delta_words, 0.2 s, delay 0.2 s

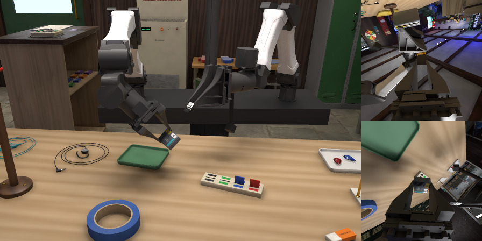R -48 371 786, 70 71 -6, 67 -63 40, 39. L 37 287 793, -83 -8 -55, 56 -8 -82, 23. Camera 484, 0 39 92, 100 0 0

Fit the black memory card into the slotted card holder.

R left 6 down 15 away 2 tipnear 1 ccw 2 tipleft 2 close 10 L near 2 tipaway 1 ccw 1 close 10
